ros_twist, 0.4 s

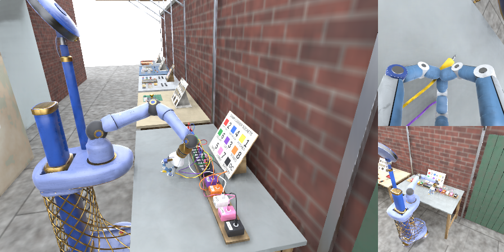R 419 -115 898, -50 26 -83, 2 96 29, 1, tips 0 -9 132, 6 3 129, -7 6 133. Base. Camera 344 -1199 1618, 17 91 -38, 98 -19 -2

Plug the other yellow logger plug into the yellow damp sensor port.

twist: {linear: {x: 0.019, y: 0.015, z: 0.174}, angular: {x: -0.21, y: -0.44, z: -0.02}}
gripper: {position: 0.000}
thumb: {thumb_x: 0.000, thumb_y: 0.000, thumb_z: 0.000}
index: {index_x: -0.003, index_y: -0.003, index_z: -0.002}
middle: {middle_x: 0.003, middle_y: -0.002, middle_z: -0.002}
cmd_vel: {linear: {x: 0.000, y: 0.000}, angular: {z: 0.000}}
